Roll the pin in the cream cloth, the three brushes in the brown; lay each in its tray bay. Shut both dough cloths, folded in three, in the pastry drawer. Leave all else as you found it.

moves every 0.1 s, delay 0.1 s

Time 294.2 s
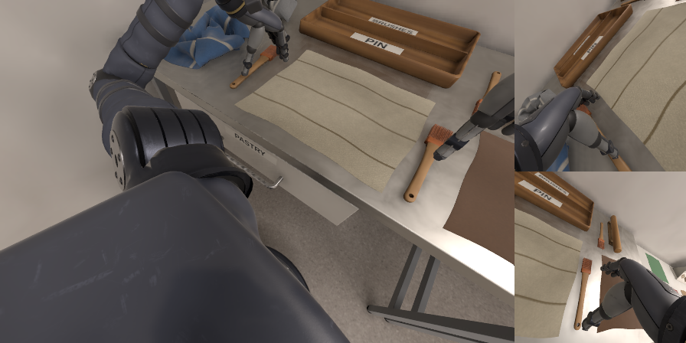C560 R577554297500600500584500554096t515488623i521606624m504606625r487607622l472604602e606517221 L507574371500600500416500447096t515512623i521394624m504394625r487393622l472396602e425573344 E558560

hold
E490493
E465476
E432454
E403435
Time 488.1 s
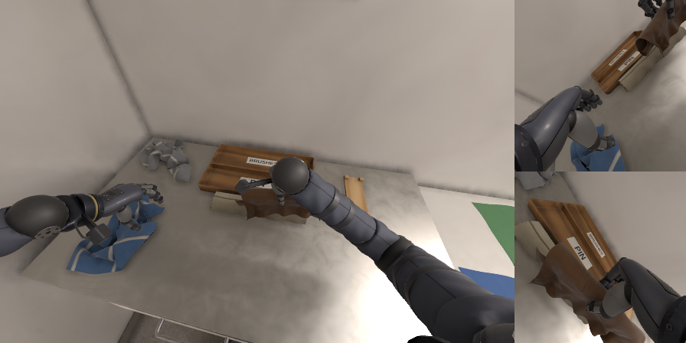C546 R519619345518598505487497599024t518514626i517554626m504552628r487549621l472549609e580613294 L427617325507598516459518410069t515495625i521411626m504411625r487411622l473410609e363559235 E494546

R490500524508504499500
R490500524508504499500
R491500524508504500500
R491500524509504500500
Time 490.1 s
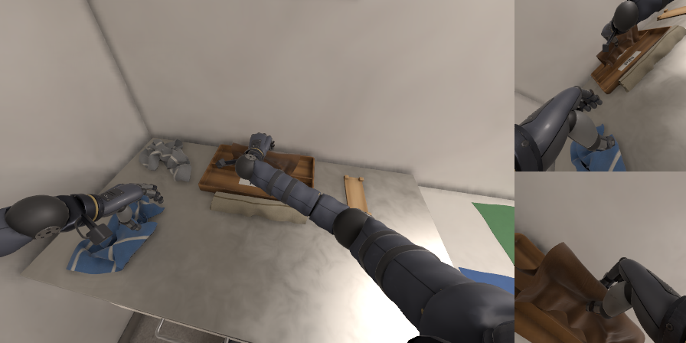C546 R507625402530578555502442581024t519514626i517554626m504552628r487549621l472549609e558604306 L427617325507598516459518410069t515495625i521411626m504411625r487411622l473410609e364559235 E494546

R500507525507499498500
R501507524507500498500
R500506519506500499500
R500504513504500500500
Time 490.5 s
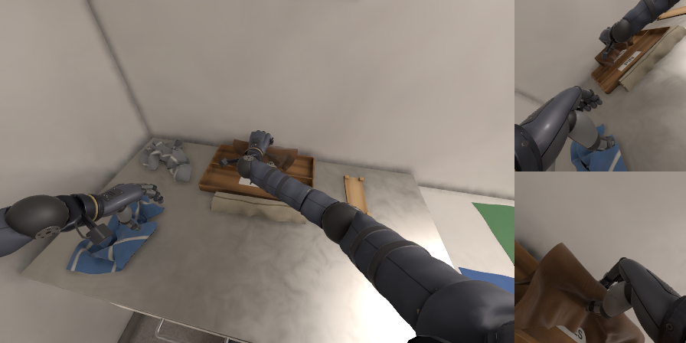C546 R507628413531571563500433574024t519514626i517554626m504552628r487549621l472549609e551601308 L427617325507598516459518410069t515495625i521411626m504411625r487411622l473410609e364559235 E494546

R500501507
R500500501501500500500
R501500499
hold
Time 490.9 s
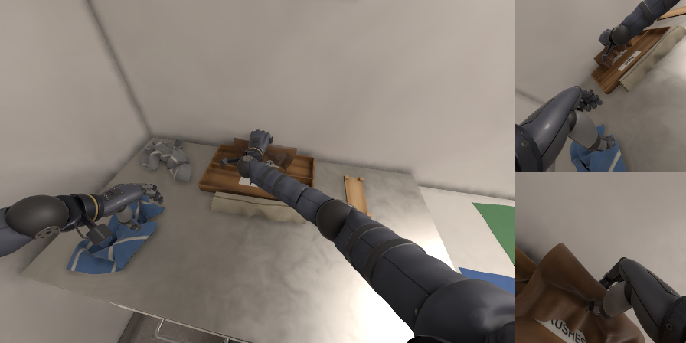C546 R507629416531569565500431572024t519514626i517554626m504552628r487549621l472549609e548599308 L427617325507598516459518410069t515495625i521411626m504411625r487411622l473410609e364559235 E494546

hold
hold
hold
hold
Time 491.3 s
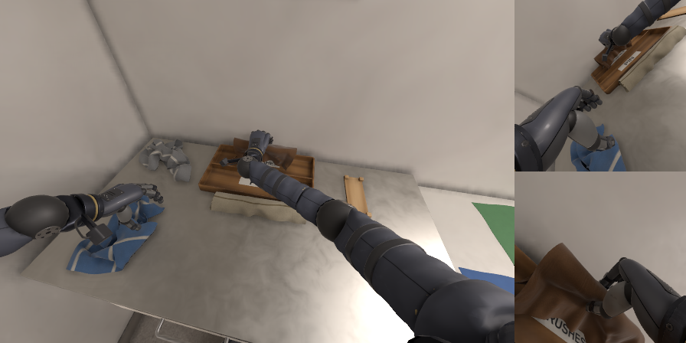C546 R507629416531569565500431572024t519514626i517554626m504552628r487549621l472549609e548600308 L427617325507598516459518410069t515495625i521411626m504411625r487411622l473410609e364559235 E494546

hold
hold
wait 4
R501499502
R503498505
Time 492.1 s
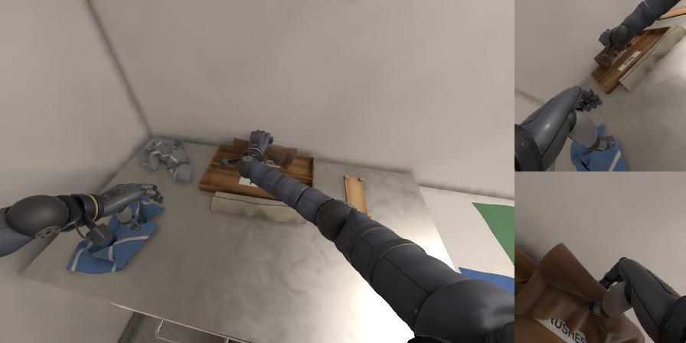C546 R507629416531569565500431572024t519514626i517554626m504552628r487549621l472549609e548600308 L427617325507598516459518410069t515495625i521411626m504411625r487411622l473410609e364559235 E494546

R503498509
R504499510
R504498510
R503498508
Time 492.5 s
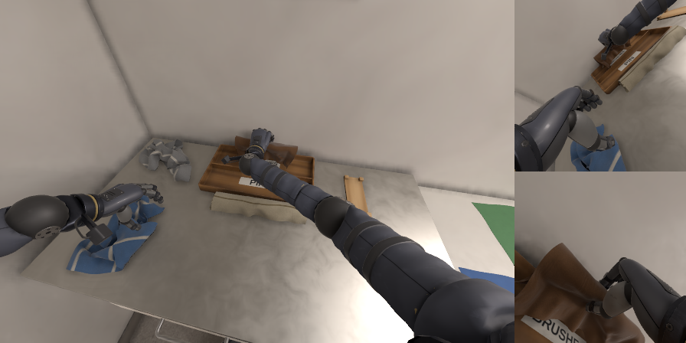C546 R508628419531569565500431572024t519514626i517554626m504552628r487549621l472549609e546598309 L427617325507598516459518410069t515495625i521411626m504411625r487411622l473410609e364559235 E494546

R503499506
R502500505
R501500503
R500502501e500496503
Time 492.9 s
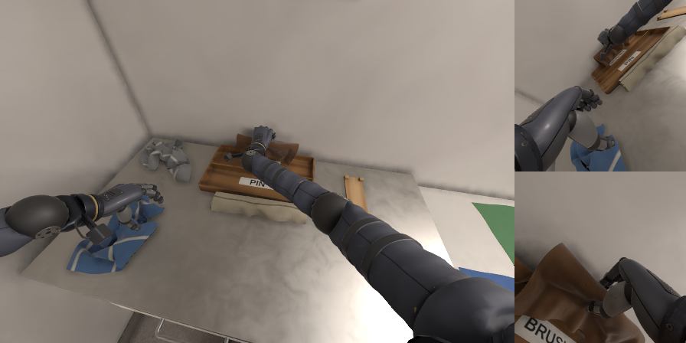C546 R510628422531569565500431572024t519514626i517554626m504552628r487549621l472549609e544595311 L427617325507598516459518410069t515495625i521411626m504411625r487411622l473410609e364559235 E494546

R500506500e499496502
R501508499e497497501
R499507499e497498500
R499505499499500500500e498498501
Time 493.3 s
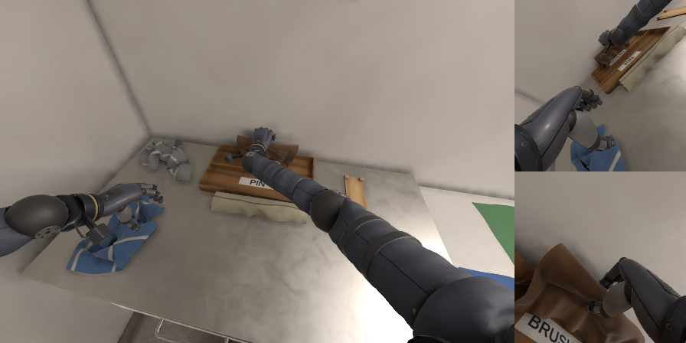C546 R510631423531569565500431572024t519514626i517554626m504552628r487549621l472549609e543594311 L427617325507598516459518410069t515495625i521411626m504411625r487411622l473410609e364559235 E494546

R499503496498500500500e504500501
R500501493498500500500e509502500
R499502490498500500500e511504499
R498501490498500501500
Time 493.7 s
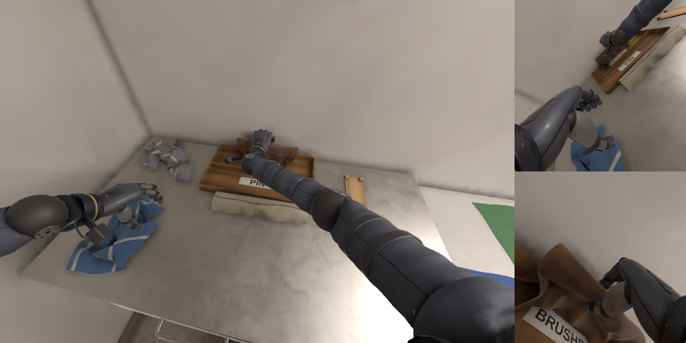C546 R509632421531570564500433574024t519514626i517554626m504552628r487549621l472549609e545594311 L427617325507598516459518410069t515495625i521411626m504411625r487411622l473410609e364559235 E494546

R498501490497500501500
R498501491497500500500
R499502492497500500500
R499503492496500501500
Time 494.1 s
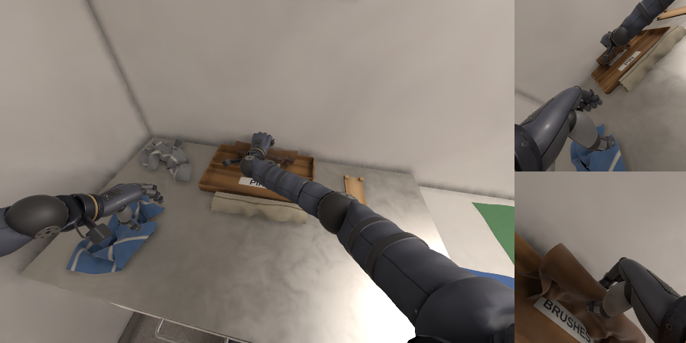C546 R508633417531573561501435576024t519514626i517554626m504552628r487549621l472549609e548596311 L427617325507598516459518410069t515495625i521411626m504411625r487411622l473410609e364559235 E494546

R499503492496500501500
R499504492497500501500
R498504493497500501500
R498504493496500500500
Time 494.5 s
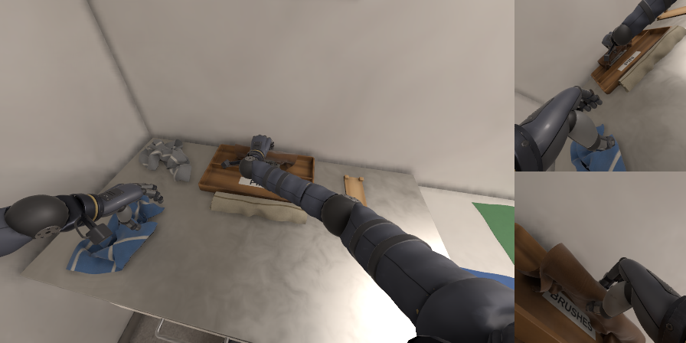C546 R508635413530576557502440580024t519514626i517554626m504552628r487549621l472549609e551597310 L427617325507598516459518410069t515495625i521411626m504411625r487411622l473410609e364559235 E494546

R499504494496500501500
R500504495495500501500
R499504496495500501500
R499504497494500501500
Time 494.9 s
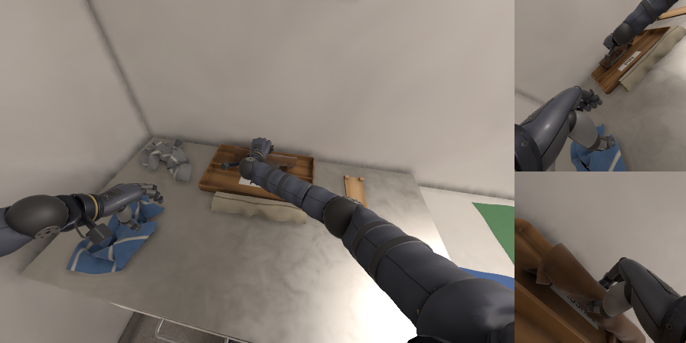C546 R507638410529580552502445583024t519514626i517554626m504552628r487549621l472549609e552598310 L427617325507598516459518410069t515495625i521411626m504411625r487411622l473410609e364559235 E494546

R499504498494500501500
R499503498494500501500
R500504498494500502500
R500504498494500502500
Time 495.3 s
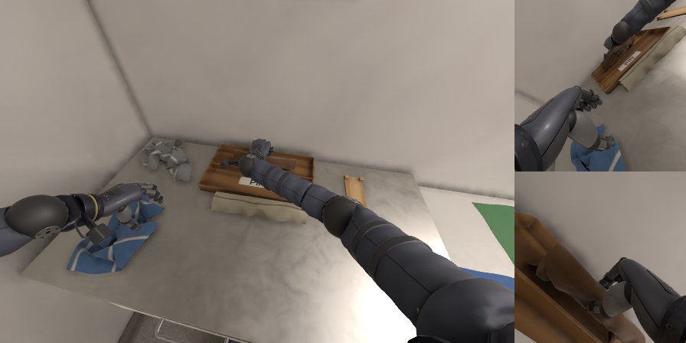C546 R507640409528585545503453588024t519514626i517554626m504552628r487549621l472549609e551598310 L427617325507598516459518410069t515495625i521411626m504411625r487411622l473410609e364559235 E494546

R500504499494500501500
R499504499494500501500
R500503499495500501500
R501502500496500501500
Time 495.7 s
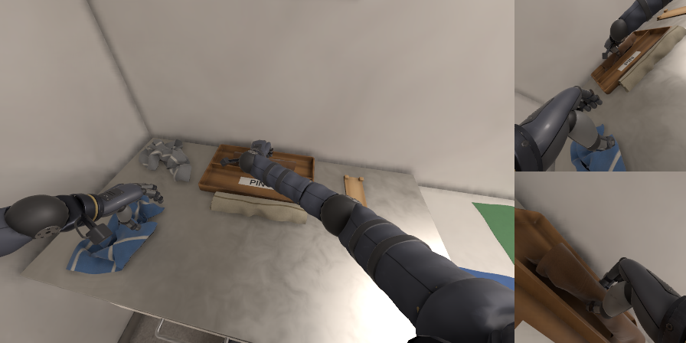C546 R506642408525589537504461592024t519514626i517554626m504552628r487549621l472549609e550597310 L427617325507598516459518410069t515495625i521411626m504411625r487411622l473410609e364559235 E494546

hold
hold
hold
hold
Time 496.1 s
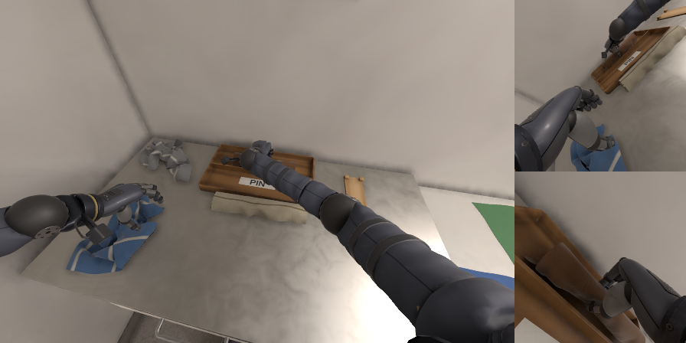C546 R507643408525591534504464593024t519514626i517554626m504552628r487549621l472549609e549597311 L427617325507598516459518410069t515495625i521411626m504411625r487411622l473410609e364559235 E494546

R500500500
R500501501499500500500
R500501502497500500500
R501502502496500501500
R501502503496500501500
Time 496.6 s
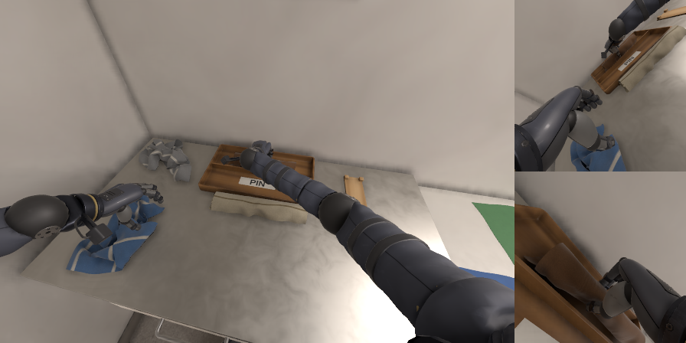C546 R507644409525592532505466594024t519514626i517554626m504552628r487549621l472549609e548596311 L427617325507598516459518410069t515495625i521411626m504411625r487411622l473410609e364559235 E494546

R501503503496500501500
R500503503496500501500
R500503503496500501500
R500502504495499501500
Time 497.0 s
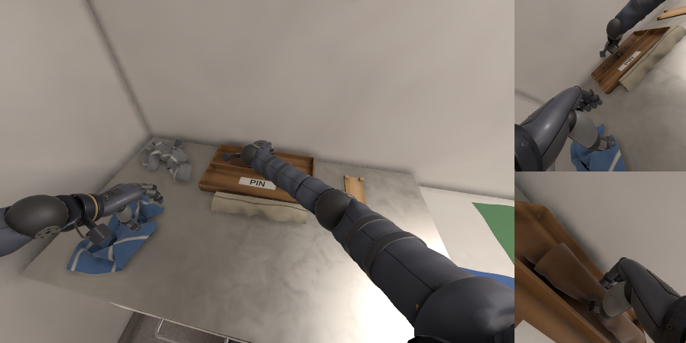C546 R507645410523594526505472596024t519514626i517554626m504552628r487549621l472549609e546594312 L427617325507598516459518410069t515495625i521411626m504411625r487411622l473410609e364559235 E494546

R501503504495499501500
R501503503496500501500e493489504
R501502502e495490505
R501501501498500500500
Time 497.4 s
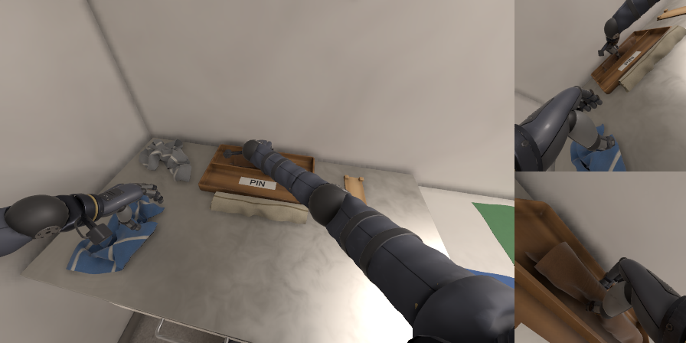C546 R507647411521596520505479598024t519514626i516554626m504552628r487549621l472549609e542590313 L427617325507598516459518410069t515495625i521411626m504411625r487411622l473410609e364559235 E494546

hold
hold
hold
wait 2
R501501500t499533493i503485495m500493496r500502500l499503501
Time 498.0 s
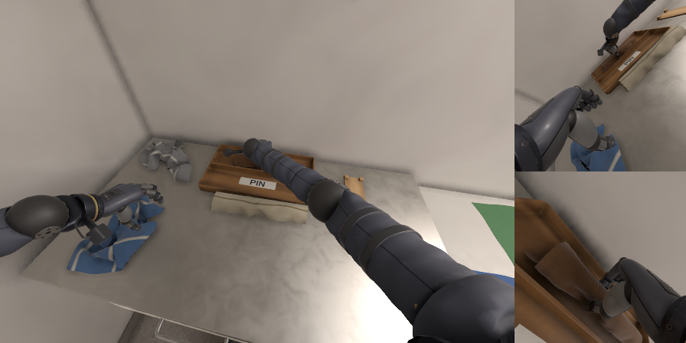C546 R507647412521596518505481598024t519514626i516554626m504552628r487549621l472549609e541588314 L427617325507598516459518410069t515495625i521411626m504411625r487411622l473410609e364559235 E494546

Rt497518497i504499500m500508499r500512502l497516503
Rt496500499i503521501m499528500r499530502l499532501
Rt497492499i502530499m499530498r500532500l500531500
Rt499487499i501529496m501524498r501521499l503522498
